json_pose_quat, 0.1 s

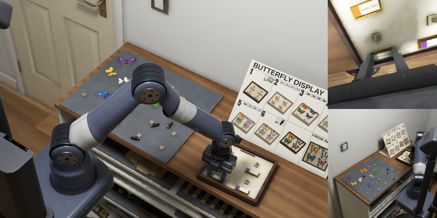R 364 -398 35, -1 0 -100, 5 -100 0, 43. Base. Camera -619 -777 1443, 59 37 -72, 55 -83 3
{"arm": {"position": [0.364, -0.398, 0.035], "rotation": [0.001, -1.000, -0.027, 0.003], "gripper": 0.043}, "base": [0.000, 0.000, 0.000]}

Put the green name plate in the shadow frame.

{"arm": {"position": [0.365, -0.397, 0.035], "rotation": [0.002, -1.000, -0.027, 0.003], "gripper": 0.053}}
